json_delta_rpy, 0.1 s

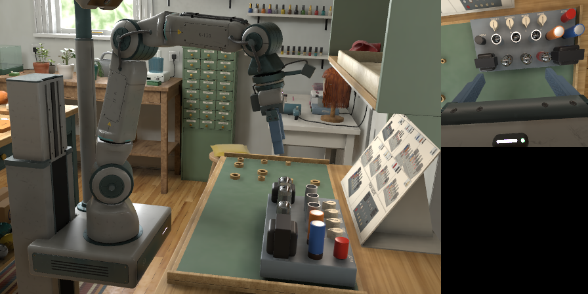R 511 -124 231, 23 1 -97, 3 -100 0, 110. Base. Camera 545 -1118 496, -16 95 -28, 98 17 4

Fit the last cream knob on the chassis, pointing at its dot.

{"arm": {"position": {"x": -1.0, "y": -0.5, "z": 0.5}}}
